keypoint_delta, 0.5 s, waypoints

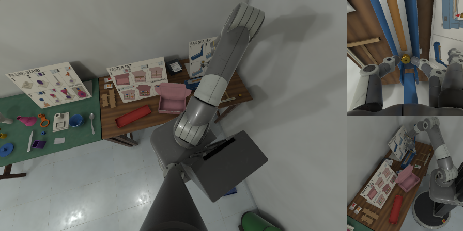R 342 810 692, 20 98 1, -2 0 100, 26, tips 0 -25 175, 30 110 169, 0 25 178, -30 112 167. Camera 913, 0 93 36, 100 0 0

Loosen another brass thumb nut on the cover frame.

R500500504498499514505500472t500512497i500497501m500481494r500496503
